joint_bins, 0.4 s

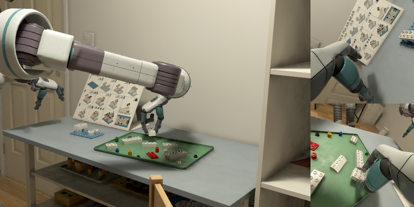R joints 91 58 -73 75 113 -91 -107, 683 -422 61, 0 -1 -100, -52 85 -1, 11, tips 21 37 153, 23 82 154, 9 54 80. L joints 77 52 -67 129 13 -74 40, 680 148 142, 40 26 -88, -84 48 -24, 119, tips 22 14 152, 30 -130 154, 6 -130 154. Torso joints 430. Camera -1048 -1081 567, 92 34 -20, 35 -94 3

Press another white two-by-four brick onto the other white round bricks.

130 134 128 171 130 169 199 0 128 128 128 128 128 128 128 130 128 128 128 128 128 128 128 128 255 128 128 128 128 128 128 128 128 128 128
